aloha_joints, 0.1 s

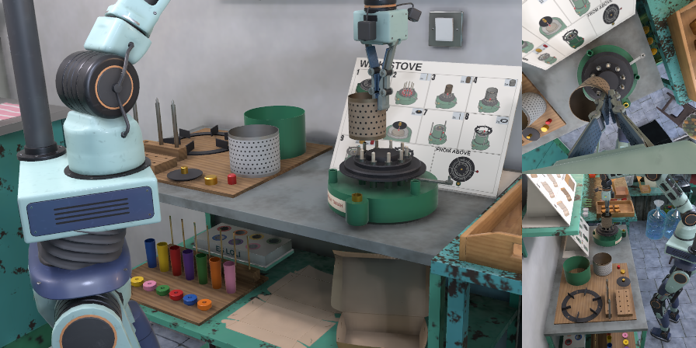R joints -26 38 -29 77 17 70 -26, 599 80 1095, 0 -2 -100, 39 -92 2, 2. Torso joints 427. Base. Camera -43 -1182 1408, 27 91 -31, 95 -30 -5
[-0.459, 0.669, -0.499, 1.335, 0.304, 1.214, -0.454, 0.01, 0.427, 0.000, 0.000, 0.000]

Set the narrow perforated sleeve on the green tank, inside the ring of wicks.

[-0.397, 0.701, -0.495, 1.273, 0.307, 1.237, -0.495, 0.00, 0.427, 0.000, 0.000, 0.000]
